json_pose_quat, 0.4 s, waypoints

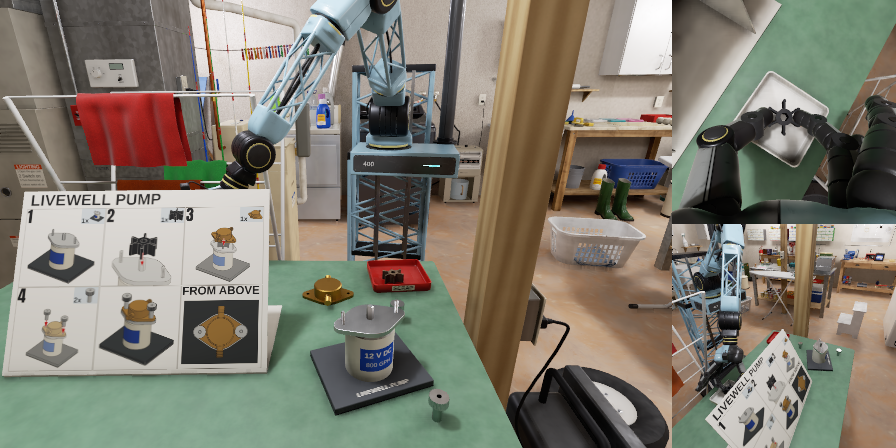R 705 -399 944, 29 -47 -83, -78 -62 8, 27, tips 0 -27 176, 30 110 168, 0 23 179, -30 110 168. Base. Camera 1400 73 1316, -92 -18 -36, -19 98 -1
{"arm": {"position": [0.705, -0.399, 0.944], "rotation": [0.159, 0.867, -0.404, 0.244], "gripper": 0.027, "thumb": [0.000, -0.027, 0.176], "index": [0.030, 0.110, 0.168], "middle": [0.000, 0.023, 0.179], "ring": [-0.030, 0.110, 0.168]}, "base": [0.000, 0.000, 0.000]}

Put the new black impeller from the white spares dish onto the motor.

{"arm": {"position": [0.715, -0.266, 0.989], "rotation": [0.143, 0.894, -0.341, 0.252], "gripper": 0.012, "thumb": [0.000, -0.023, 0.175], "middle": [0.000, 0.017, 0.177]}}
